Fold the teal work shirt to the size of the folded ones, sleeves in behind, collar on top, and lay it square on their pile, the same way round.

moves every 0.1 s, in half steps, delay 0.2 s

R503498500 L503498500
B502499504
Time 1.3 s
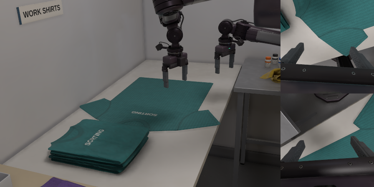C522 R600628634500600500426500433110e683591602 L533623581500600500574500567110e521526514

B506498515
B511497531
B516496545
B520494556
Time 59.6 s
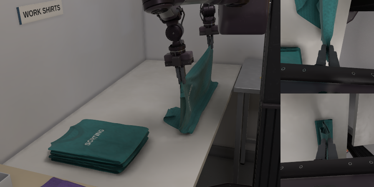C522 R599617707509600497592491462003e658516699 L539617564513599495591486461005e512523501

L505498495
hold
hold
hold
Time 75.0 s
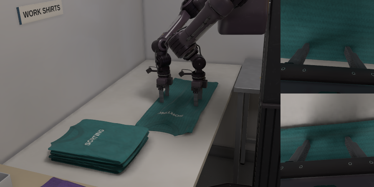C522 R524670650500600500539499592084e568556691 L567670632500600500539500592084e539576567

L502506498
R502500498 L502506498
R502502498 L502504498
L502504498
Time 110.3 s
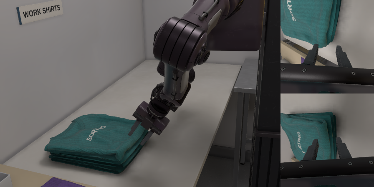C522 R505640535448583521577556469042e560593596 L488640492448583521577556469041e519539410

R502498502
hold
R503498504500500500513 L502498500500500500513
R511494512 L500492492499502496500
R519488523500500498528e525504524 L501486484499502494528
R525484532e532502536 L504482477496500493500
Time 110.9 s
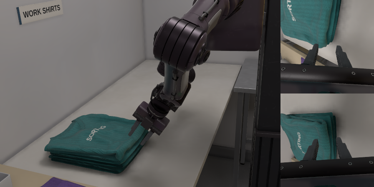C522 R506640535448583521577556469042e560593597 L488640492448583521577556469041e519539410

R530482537500502500540e535498542 L505478473496500493531
R533480540500502500534e534494546 L502476469496500493500
R535478542500500498534e538492545 L499476465494500491517
R535478544e545494540 L499474465496502489500
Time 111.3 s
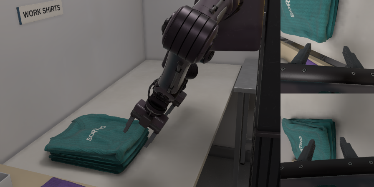C522 R510637541449583521577555468066e568593604 L488636487453586520579551468083e524533406

R535478544498500498515 L501474463496502489511
R536478546 L503474463494500491500
R535478544 L502474467494500491500
R533480540500502500500 L502476469496500491500
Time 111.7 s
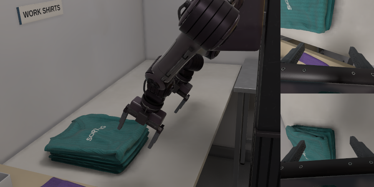C522 R518632551450584520578554468110e578592613 L488631479460590518583544465110e533526402

R528482537 L502478469496500491500
R525484532 L501482473496500493500
R522488526500500498500 L500486482497500495500
R513494516 L500490490
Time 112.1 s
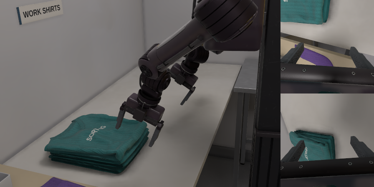C522 R524628559451585520578553467110e586588621 L488626472465593515585538464110e539523401

hold
hold
R502500502
hold
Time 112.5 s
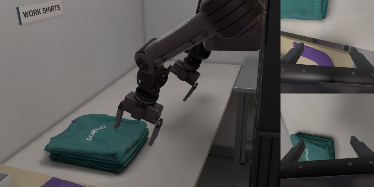C522 R527626563451585520578553467110e590586624 L487624468468594513587534463110e541522400

hold
R502498502
hold
hold
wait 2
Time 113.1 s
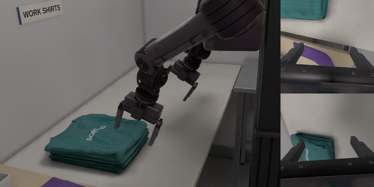C522 R527626563451585520578553467110e590586624 L487624468468594513586534463110e541522400

hold
hold
hold
hold
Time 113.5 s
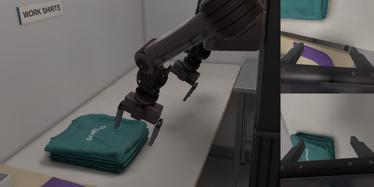C522 R527626563451585520578553467110e590586624 L487624468468594513586534463110e541522400

hold
hold
hold
hold
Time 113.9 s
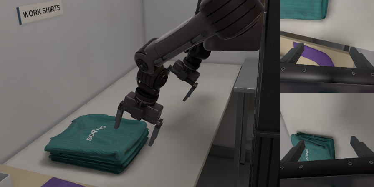C522 R527626563451585520578553467110e590586624 L487624468468594513586534463110e541522400

done
